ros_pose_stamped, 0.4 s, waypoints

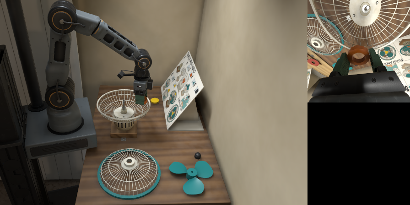R 398 -42 232, 0 -1 -100, 48 88 -1, 54. Base. Camera 96 -1012 901, 29 77 -56, 95 -32 5
pose: {position: {x: 0.3976, y: -0.0422, z: 0.2317}, orientation: {x: 0.246, y: 0.969, z: -0.003, w: 0.001}}
gripper: {position: 0.0542}
base: {forward: 0.0000, left: 0.0000, turn_left: 0.000}

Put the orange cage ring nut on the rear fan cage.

pose: {position: {x: 0.3409, y: 0.0256, z: 0.2222}, orientation: {x: 0.075, y: 0.997, z: -0.002, w: -0.003}}
gripper: {position: 0.0469}
